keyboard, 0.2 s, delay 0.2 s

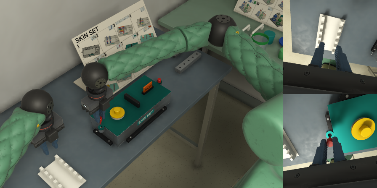R -142 976 842, 0 100 0, 67 0 74, 14. L -287 938 677, 0 100 0, 67 0 74, 26. Camera 1099, 1 71 70, 100 -1 0

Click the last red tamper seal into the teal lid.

R> x14
